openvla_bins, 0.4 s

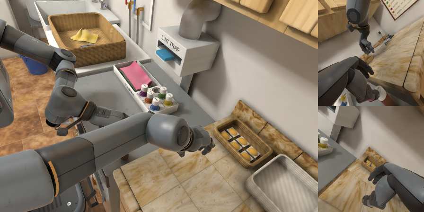R 99 135 598, -2 66 75, 86 -37 35, 44, tips 17 16 124, 26 77 125, 6 77 124, -15 77 121. L -122 112 645, 30 70 65, -95 18 25, 45, tips 16 -16 124, 26 -77 125, 6 -77 124, -15 -77 121. Base. Camera 668, 13 -71 -69

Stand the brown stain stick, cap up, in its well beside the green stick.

128 128 128 128 128 128 116 128 128 128 128 128 128 128 128 128 128 128 128 128 135 139 128 127 127 119 128 128 128 128 128 128 128 128 128 128 128 128 128 128 128
